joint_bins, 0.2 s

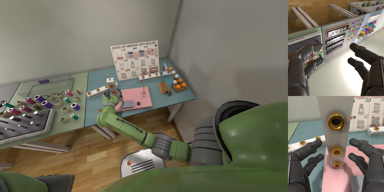R joints -52 -17 59 66 98 83 -53, 557 80 919, 92 -13 -37, -14 -99 0, 56, tips 18 -36 146, 18 36 146, -18 36 147, -18 -36 146. L joints 79 25 59 57 156 119 -25, 271 806 1118, 40 60 -69, -8 78 63, 56, tips 19 36 147, 18 -36 146, -18 -36 147, -18 35 147. Torso joints 629. Base. Camera 102 -16 1465, 55 -16 -82, -27 -96 0

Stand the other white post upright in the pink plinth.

118 116 135 142 119 149 138 114 128 128 128 128 128 128 128 128 128 128 128 128 128 128 128 128 128 128 128 113 128 128 128 128 128 128 128 128 128 128 128 128 128 128 128 128
